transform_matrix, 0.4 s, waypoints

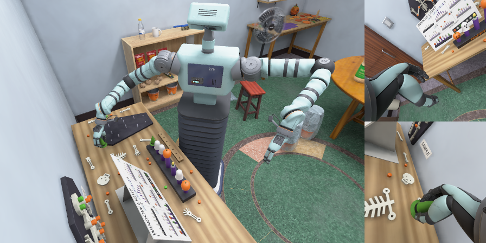R 393 -528 117, 0 -1 -100, 99 -14 0, 23, tips 12 21 105, 20 57 105, 5 57 105. L 417 346 252, 0 0 -100, -91 42 0, 45, tips 13 -10 104, 20 -68 106, 5 -68 105. Base. Camera 1067 116 957, -74 -18 -65, -23 97 -2
right matrix: 0.143 0.990 -0.003 0.393 0.990 -0.143 -0.008 -0.528 -0.008 -0.002 -1.000 0.117; gripper: 0.023; thumb: 0.012 0.021 0.105; index: 0.020 0.057 0.105; middle: 0.005 0.057 0.105
left matrix: -0.423 -0.906 -0.002 0.417 -0.906 0.423 -0.004 0.346 0.004 0.000 -1.000 0.252; gripper: 0.045; thumb: 0.013 -0.010 0.104; index: 0.020 -0.068 0.106; middle: 0.005 -0.068 0.105
base: 0.000 0.000 0.000

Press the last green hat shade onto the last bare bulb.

right matrix: 0.140 0.990 -0.003 0.406 0.990 -0.140 -0.001 -0.435 -0.001 -0.002 -1.000 0.148; gripper: 0.020; thumb: 0.013 0.023 0.105; index: 0.020 0.056 0.105; middle: 0.005 0.055 0.105
left matrix: -0.423 -0.906 -0.002 0.416 -0.906 0.423 -0.005 0.346 0.005 -0.001 -1.000 0.252; thumb: 0.013 -0.010 0.105; middle: 0.005 -0.068 0.106
